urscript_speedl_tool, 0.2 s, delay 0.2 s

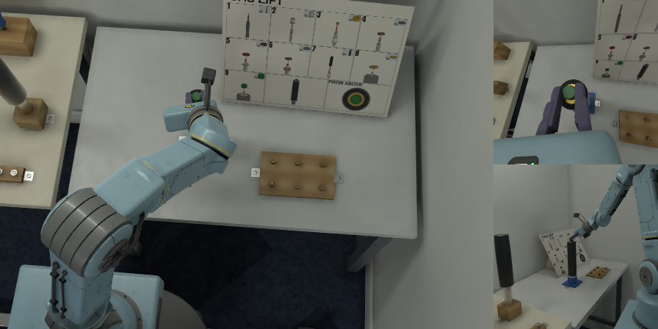R -96 1144 542, -14 57 81, 99 0 17, 19. Camera 1415, 0 95 33, 100 0 0

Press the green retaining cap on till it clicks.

speedl(in_tool([-0.008, 0.000, 0.001, 0.00, 0.02, -0.01]), a=5)
rq_move(129)
